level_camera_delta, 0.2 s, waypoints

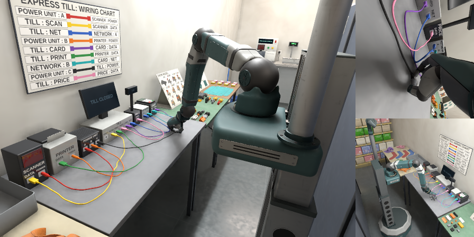R 19 543 1190, 26 87 42, -85 -1 53, 1, tips 18 34 106, 19 57 108, 6 44 65. Base. Camera 1343, 2 36 93, 100 -5 0

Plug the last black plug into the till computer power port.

R501501501501499499499t501503498i501497498m500500499 B500500500
